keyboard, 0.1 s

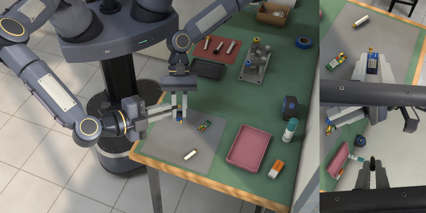R -16 689 573, 87 20 44, 1 -92 39, 9. L 23 805 653, -2 74 -67, -100 3 7, 19. Camera 863, -4 76 65, 100 5 0

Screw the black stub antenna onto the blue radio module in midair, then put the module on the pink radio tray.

R> x9 L> d5 r9 s1 k1 e4 l1 x19
